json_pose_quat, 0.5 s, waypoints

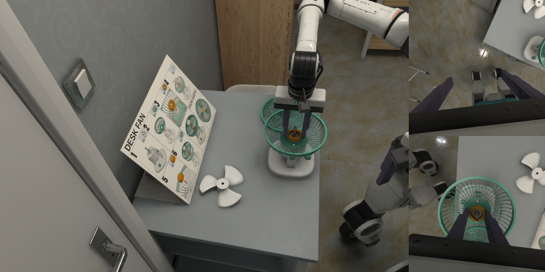R 370 -284 146, 0 0 -100, 83 -56 0, 42. L 361 94 326, 0 0 -100, 0 -100 0, 128. Base. Camera 754 259 926, -13 -63 -76, -94 33 -12
{"right": {"position": [0.370, -0.284, 0.146], "rotation": [0.001, 0.883, 0.470, 0.001], "gripper": 0.042}, "left": {"position": [0.361, 0.094, 0.326], "rotation": [0.001, 1.000, 0.000, 0.000], "gripper": 0.128}, "base": [0.000, 0.000, 0.000]}

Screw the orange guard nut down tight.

{"right": {"position": [0.368, -0.285, 0.145], "rotation": [0.001, 1.000, -0.022, 0.001], "gripper": 0.032}}
